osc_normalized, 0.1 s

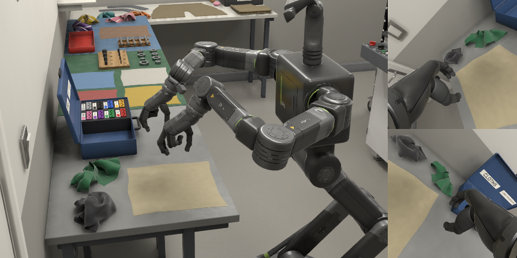R 521 -156 993, -2 0 -100, 100 0 -2, 50, tips 15 15 125, 24 79 125, 6 79 125, -10 40 66, -22 39 60. L 493 127 1044, -1 0 -100, -100 0 1, 50, tips 15 -15 124, 23 -79 125, 6 -79 125, -10 -40 66, -22 -39 60. Base. Camera 713 1536 1808, -17 -88 -44, -98 20 -1

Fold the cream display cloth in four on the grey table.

[-0.047, 0.090, -0.059, 0.000, 0.000, 0.000, -0.04, 0.000, 0.000, 0.000, 0.000, 0.000, 0.000, 0.000, 0.000, 0.000, 0.000, 0.000, 0.000, 0.000, 0.000, 0.000, -0.004, 0.060, -0.111, 0.000, 0.000, 0.000, -0.04, 0.000, 0.000, 0.000, 0.000, 0.000, 0.000, 0.000, 0.000, 0.000, 0.000, 0.000, 0.000, 0.000, 0.000, 0.000, 0.000, 0.000, 0.000]
